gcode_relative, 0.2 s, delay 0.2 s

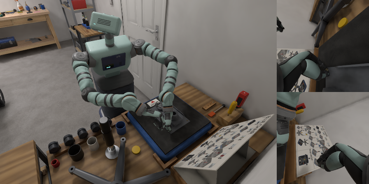R 787 15 244, 57 12 -81, 53 71 47, 0, tips 10 36 103, 18 41 105, 3 42 105. L 732 129 88, 25 24 -94, -75 66 -3, 0, tips 12 -30 105, 14 -50 105, 5 -37 59. Base. Camera 1144 -261 839, -70 32 -64, 44 90 -3

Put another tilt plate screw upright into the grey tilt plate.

T1 G91 G1 X0.0 Y0.0 Z0.0 A0.0 B0.0 C0.0 S0.2
T2 G91 G1 X1.1 Y1.4 Z0.2 A-4.7 B3.5 C-0.1 S0.0
